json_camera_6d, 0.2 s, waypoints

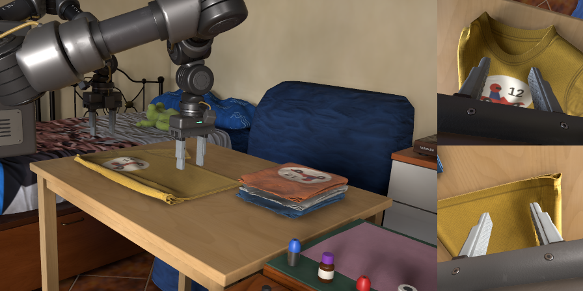R -70 42 1142, -6 97 24, -72 12 -68, 53. L -361 -47 1429, -6 97 24, 72 -12 68, 53. Base. Camera 1193, 5 -97 -24
{"right": {"position": [-0.070, 0.042, 1.142], "rotation": [0.689, 0.215, -0.692, -0.722, 0.124, -0.681], "gripper": 0.053}, "left": {"position": [-0.361, -0.047, 1.429], "rotation": [-0.689, -0.211, 0.694, 0.723, -0.124, 0.680], "gripper": 0.053}, "base": [0.000, 0.000, 0.000]}

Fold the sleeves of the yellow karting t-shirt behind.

{"right": {"position": [-0.040, 0.046, 1.174], "rotation": [0.690, 0.212, -0.693, -0.723, 0.140, -0.677], "gripper": 0.053}, "left": {"position": [-0.332, -0.043, 1.461], "rotation": [-0.690, -0.211, 0.693, 0.723, -0.135, 0.678], "gripper": 0.053}, "base": [0.000, 0.000, 0.000]}
